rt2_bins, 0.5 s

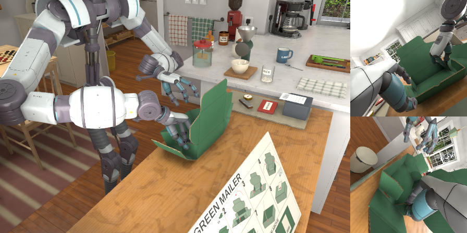R 655 -244 59, 48 -6 -88, 12 99 0, 0, tips 21 48 153, 31 64 155, 6 67 154. L 513 -19 116, 53 -7 -84, -84 11 -54, 72, tips 25 -25 154, 30 -91 155, 6 -143 150. Base. Camera 1046 -1024 725, -42 74 -52, 88 48 -2

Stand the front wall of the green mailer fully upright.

0 128 128 128 128 128 128 255 129 128 128 128 128 128 128 128 128 128 128 128 128 128 128 83 128 128 128 128 128 128 128 117 124 128 128 128
